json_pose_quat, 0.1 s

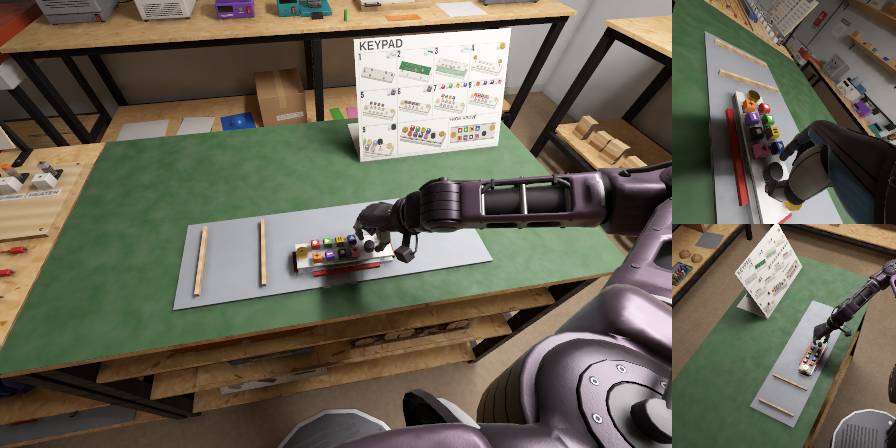R 409 -233 60, 4 2 -100, 89 44 5, 17, tips 13 19 105, 13 60 105, 5 37 62, -8 33 56, -18 33 50. Base. Head -24 52. Camera 120 -33 554, 57 -25 -78, -40 -92 0
{"arm": {"position": [0.409, -0.233, 0.060], "rotation": [0.013, 0.527, 0.850, 0.020], "gripper": 0.017, "thumb": [0.013, 0.019, 0.105], "index": [0.013, 0.060, 0.105], "middle": [0.005, 0.037, 0.062], "ring": [-0.008, 0.033, 0.056], "little": [-0.018, 0.033, 0.050]}, "base": [0.000, 0.000, 0.000], "head": [-0.412, 0.900]}

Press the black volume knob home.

{"arm": {"position": [0.408, -0.233, 0.053], "rotation": [0.013, 0.527, 0.850, 0.021], "index": [0.013, 0.060, 0.106], "ring": [-0.008, 0.034, 0.055], "little": [-0.017, 0.033, 0.050]}, "head": [-0.410, 0.901]}
